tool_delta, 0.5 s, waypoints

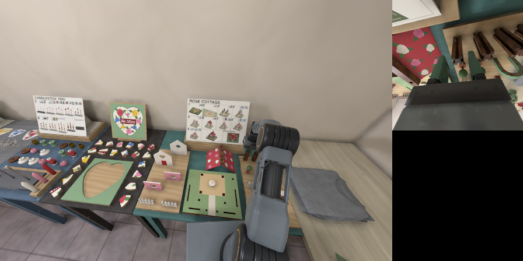R 343 661 556, 0 100 0, 99 0 -11, 42. Base. Camera 766, 0 66 75, 100 0 0

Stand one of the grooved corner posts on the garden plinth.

R500501534500500500472 B500500500
